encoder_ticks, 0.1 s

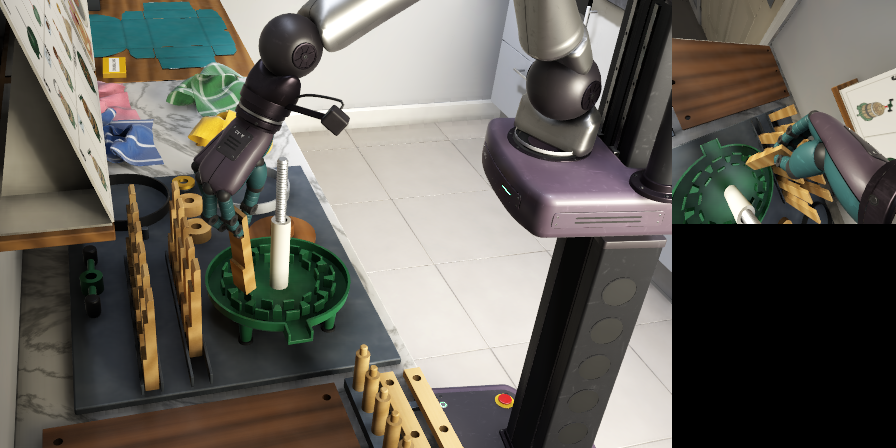R joints -32 35 -10 80 9 39 -22, 589 256 221, -7 -24 -97, 76 61 -21, 3, tips 15 37 124, 23 56 127, 4 55 125, -9 40 60, -20 39 55. Torso joints 752. Base. Camera 630 1134 791, -16 -83 -54, -99 14 7
1680,2444,1931,2963,2145,2493,1794,3,15,37,124,23,56,127,4,55,125,-9,40,60,-20,39,55,752,0,0,2048

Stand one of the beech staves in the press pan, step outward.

1688,2447,1943,2972,2144,2479,1767,0,19,67,111,20,41,120,5,43,120,-10,40,60,-20,39,54,752,0,0,2048
